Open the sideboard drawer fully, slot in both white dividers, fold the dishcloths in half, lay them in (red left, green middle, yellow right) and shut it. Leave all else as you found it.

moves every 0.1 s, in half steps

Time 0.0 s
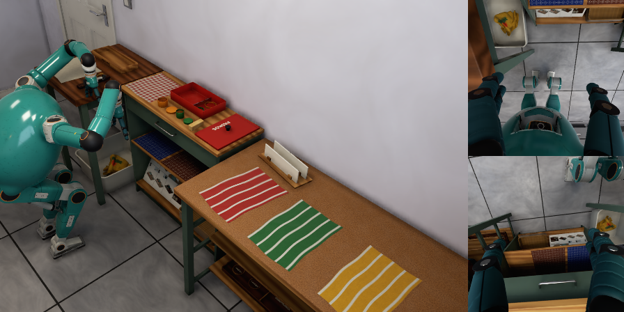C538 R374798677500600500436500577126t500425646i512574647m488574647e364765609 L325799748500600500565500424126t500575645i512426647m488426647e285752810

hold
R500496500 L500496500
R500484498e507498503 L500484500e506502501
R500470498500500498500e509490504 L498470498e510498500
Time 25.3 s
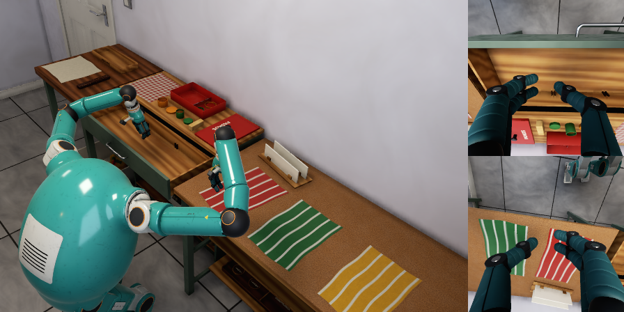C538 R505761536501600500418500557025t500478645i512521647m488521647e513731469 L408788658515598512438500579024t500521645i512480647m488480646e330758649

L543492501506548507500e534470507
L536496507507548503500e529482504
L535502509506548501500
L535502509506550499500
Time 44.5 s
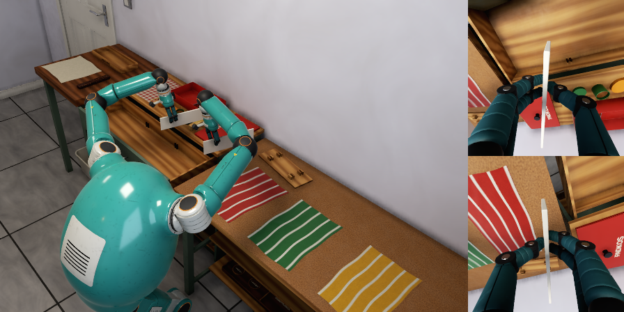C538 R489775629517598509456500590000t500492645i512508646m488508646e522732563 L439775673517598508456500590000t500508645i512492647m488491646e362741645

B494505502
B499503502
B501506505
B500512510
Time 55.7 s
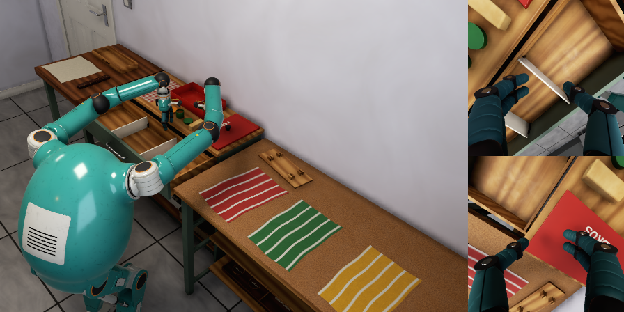C538 R482787675495600501510500600055t500464646i512535647m488535647e487743601 L433787681505600499490500401054t500536646i512465647m488465646e363747654

B501501494
B502503484
R500500502 B504505472
B505508461
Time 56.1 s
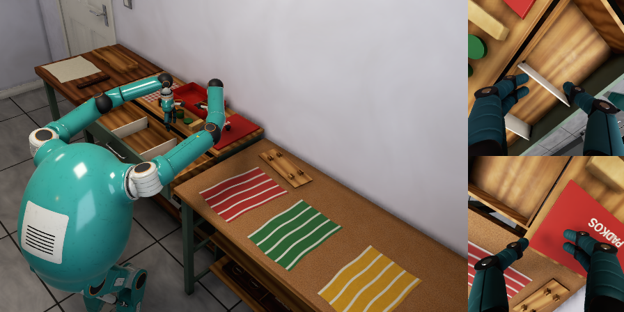C538 R487787672495600501514500599055t500464646i512535647m488535647e489743597 L438787679505600499485500401054t500536646i512465647m488465646e367747655

B506510451
B508511443
B509512435
B510513429
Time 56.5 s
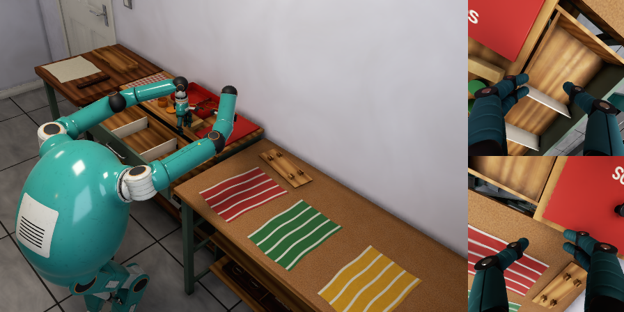C538 R504787656495600502530500595055t500464646i512535647m488535647e494743582 L458787671505600498469500405054t500536646i512465647m488465646e383747659

B511514424
B511515422
B511515421
B511515422
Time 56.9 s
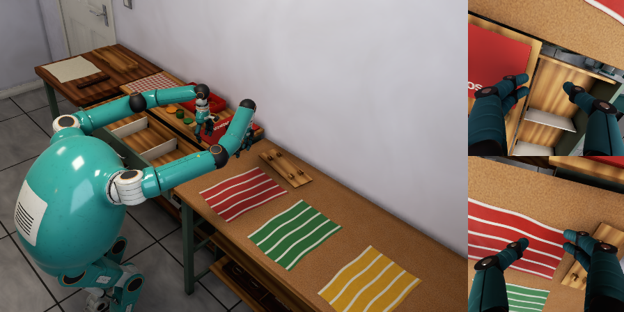C538 R524787629496600503552500586055t500464646i512535647m488535647e496743559 L482787655504600497448500415054t500536646i512465647m488465646e407747660

B510515424
B510514427
B509512433
B508511441
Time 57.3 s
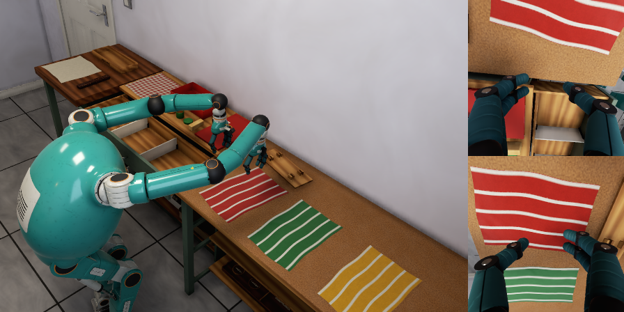C538 R536787600496600504569499572055t500464646i512535647m488535647e494743538 L500787634503600497431500428054t500536646i512465647m488465646e429746656

B507510450
B506508459
B504506470
B502504481
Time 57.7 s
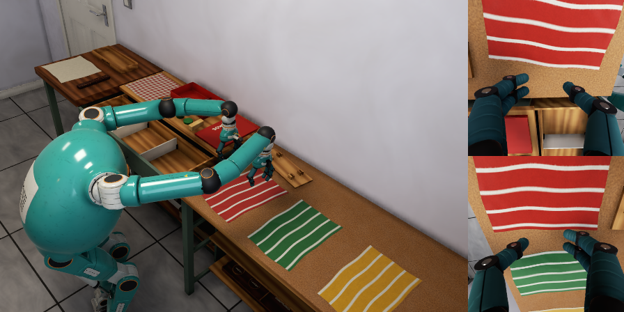C538 R540787583497600505578500563055t500464646i512535647m488535647e491743526 L509787621503600496422500437054t500536646i512465647m488465646e441747652

B501501492
hold
hold
hold
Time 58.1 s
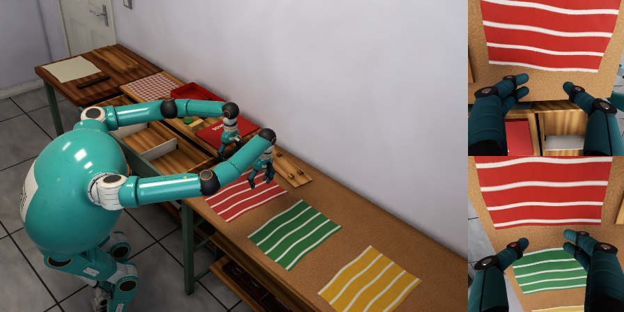C538 R541787580497600505578500562055t500464646i512535647m488535647e490743525 L510787619503600496421500439054t500536646i512465647m488465646e442747651

hold
R498518502 L502516500
R497538507500502498500 L505536497
R498562511498502498500 L509560494502502502500
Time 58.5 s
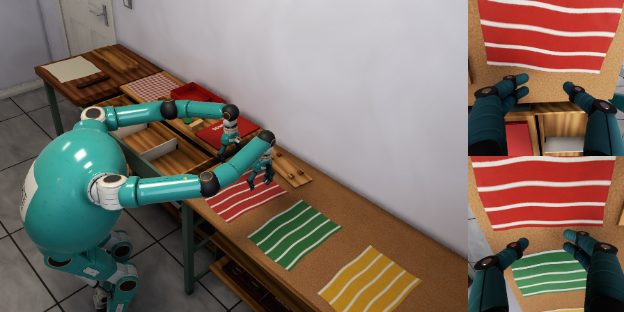C538 R540791581497600504579499562055t500464646i512535647m488535647e490745525 L511791619503600496421500439054t500536646i512465647m488465646e442749651

R497576513497502496500 L511574494504502501500
R495582513497502496500 L511580492504502501500
R496576511497502496500 L511576494
R498562509 L509560494502500500500
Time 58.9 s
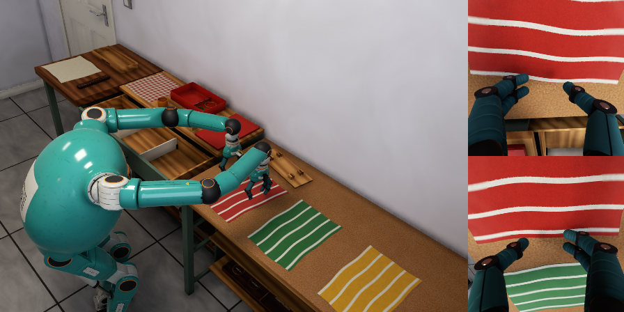C538 R539808584499600502580499560055t500464646i512535647m488535647e491753525 L513807617502600498420501440054t500536646i512465647m488465646e443757647

R497548507 L504546499
R498534502500502500500 L502534498
R500528500 L500528500500502500500
R502522498 L500522500
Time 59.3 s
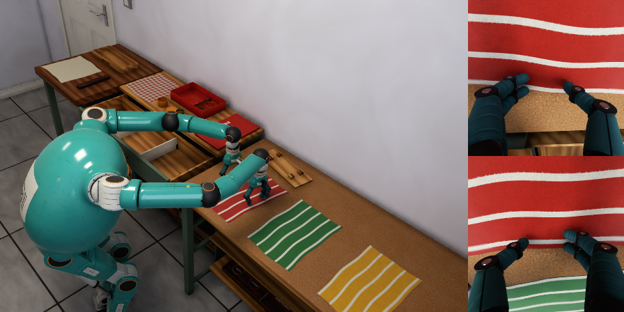C538 R539816585500600502580499560055t500464646i512535647m488535647e491758525 L514815617502600499420501440054t500536646i512465647m488465646e443761646

R500516500 L500516502
R500508500 L500508500
hold
Lt500501500
hold
Rt500504500i500496500m500496500 Lt500496500i500504500m500504500
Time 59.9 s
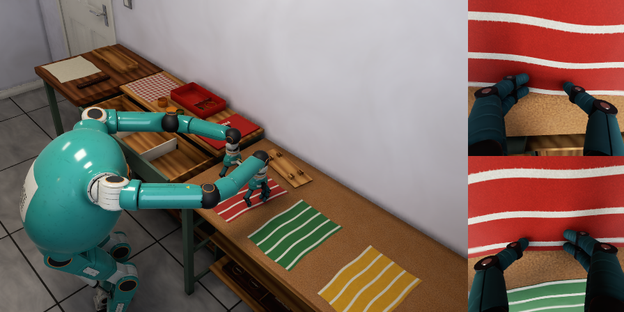C538 R539818584500600502580499560055t500463646i512535647m488535647e491759525 L513816617502600499420501440054t500536645i512465647m488465646e443762646

R498504498t500505500i500495500m500495500e502494498 L498504498t500495500i500505500m500505500
R495502497i500495500 L497502496i500505500
R495502497t500505500i500495500m500495500 L495502497t500495500i500505500m500505500
R495504495t500505500i500494500m500495500 L495502497t500495500i500505500m500505500
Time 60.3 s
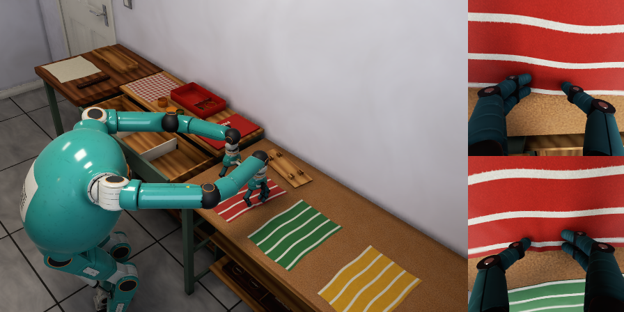C538 R538818584500600502580499560047t500467646i512531647m488532647e491758524 L513816617502600499420501440046t500532646i512470647m488468646e443762647

R495504495t500505500m500495500 L495504497t500495500i500505500m500505500
R495504495t500505500i500494500m500495500 L495504497t500495500i500505500m500505500
R495504495t500505500i500494500m500495500 L495504497t500495500i500505500m500505500
R495504495t500505500i500494500m500495500 L495504497t500495500i500506500m500505500
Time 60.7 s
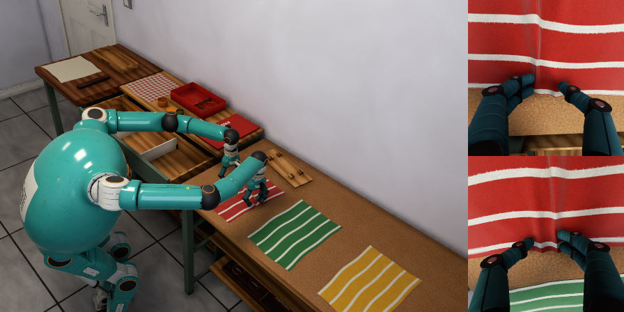C538 R537818583500600502580499560037t500473646i512525647m488529647e491758522 L512816616502600499420501440036t500528646i512475647m488473646e443762648

R495504495t500505500i500494500m500495500 L495504495t500495500i500506500m500505500
R495504495t500505500i500494500m500495500 L495504495t500495500i500506500m500505500e499496506
R493504495t500506500i500494500m500495500 L495504497t500495500i500506500m500505500
R493504495t500506500i500494500m500495500 L495504497t500495500i500506500
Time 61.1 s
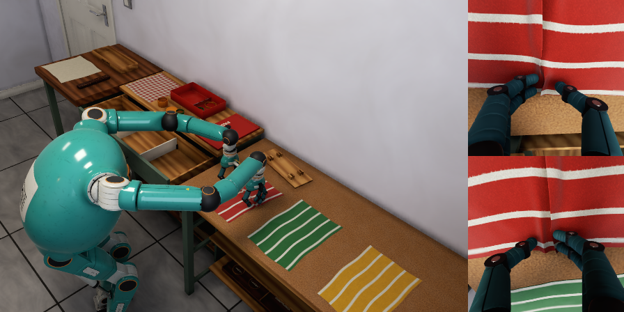C538 R536818582500600502580499560026t500478646i512519647m488524647e491758520 L510816615502600499420501440025t500522645i512481647m488478646e442762649

R495504495t500505500i500494500m500495500 L495504497t500495500i500506499m500505500
R495504495t500506500i500494500m500495500 L495504497t500495500i500506499m500505500
R495504495t500506500i500494500m500495500 L495504497t500495500i500506499
R495504495t500506500i500493499m500495500 L495504495t500495500i500505500m500505500
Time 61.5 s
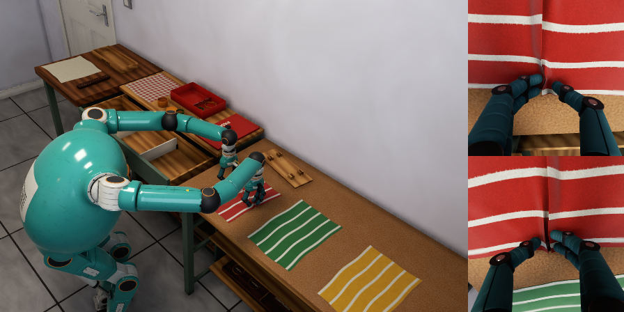C538 R535818582500600502580499560017t500483646i512515647m488520647e491758519 L510816614502600499420501440016t500518645i512486647m488483646e442762650

R494504493t500506500i500493499m500495500 L493504495t500495500i500505500m500504500
R492504493t500506500i500493500m500495500 L493504497t500495500i500505500m500504500
R495504495t500506500i500494500m500495500 L495504497t500495500i500505500m500504500
R495504495t500506500i500494500m500494500 L495504497t500495500i500505500m500504500
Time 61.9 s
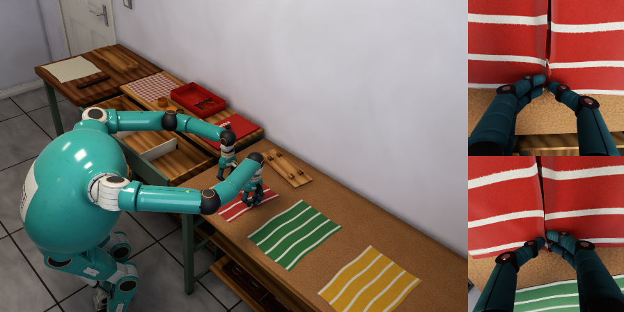C538 R534817581500600503580498560004t500491646i512509648m488514647e491758517 L508816613502600499420501440005t500512645i512492647m488488646e442763651

Rt500506500i500497499m500494500 Lt500495500i500505500m500505500
Rt500507499m500494499 Lt500495500i500506500m500505500
Rt500503499m500493499 Lt500494499i500507499m500505500
Rt500506497i500494498m500495498 L498504498t500493499i500502499m500505500
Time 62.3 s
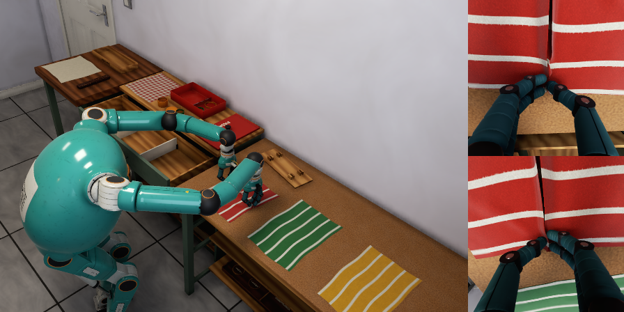C538 R533817581500600503580498560001t500493647i512509648m488513648e491758516 L508816613502600499420501440000t500509647i512493648m488491647e442763651

R500500498t500510495i500490496m500491497 L498500498t500498499m500506500
R500492498t500515492i500486494m500488495 L498490500t500497499i500504498m500502499
R500472498t500516492i500485494m500487495 L500472500t500492496i500509496m500506497
R500456498 L500456500t500487494i500512495m500508495
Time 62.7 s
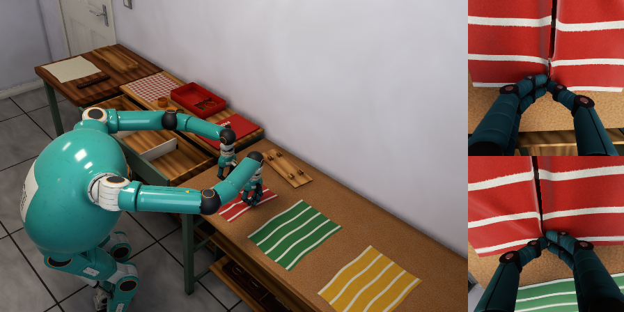C538 R533815580499600502580499560000t500495646i512508648m488509647e491757516 L508814613502600499420501440000t500508647i512494648m488493647e442761651

R500466498 L498466500t500484492i500514494m500511495
hold
Lm500510496
hold
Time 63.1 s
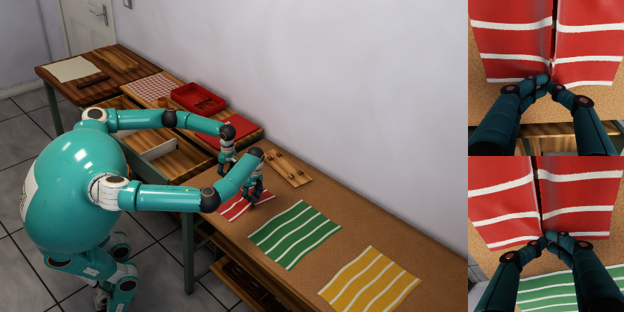C538 R533811580500600502580499560000t500495646i512507648m488508647e491755516 L508809613502600499420501440000t500507646i512495647m488494646e442759651

hold
hold
hold
R500484500 L500484500
R500464500 L500464500
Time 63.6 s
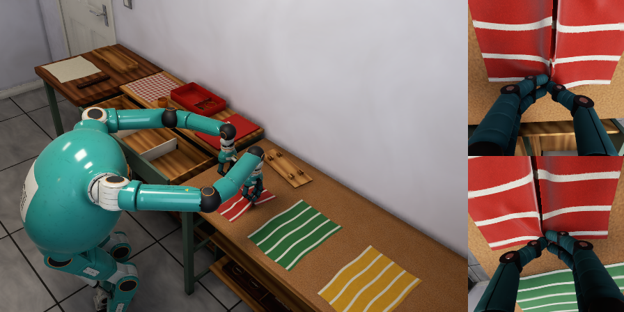C538 R533809580500600502580499560000t500495646i512507648m488508647e491754516 L508808613502600499420501440000t500507646i512495647m488494646e442759651

R500436500 L500436500
R500418500e497454505 L500418500
R500406500 L500406500
R498406500 L498406502
